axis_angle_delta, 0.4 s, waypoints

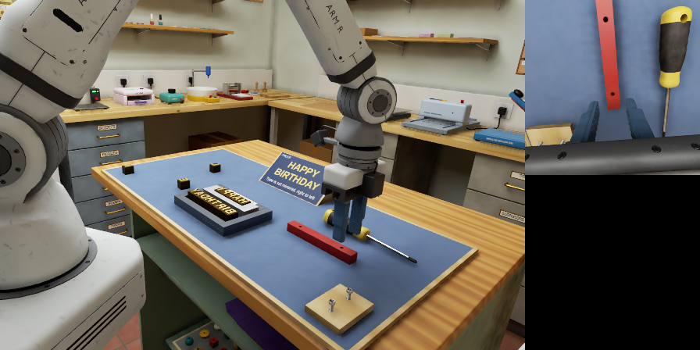R 336 -393 65, 0 0 -100, 87 -50 0, 35. Base. Camera -251 -420 360, 90 28 -33, 32 -95 5

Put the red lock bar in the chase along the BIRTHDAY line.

position: 0.0 -0.7 -0.5; rotation: -1.00 -0.01 0.04 0.4
base: 0.0 0.0 0.0
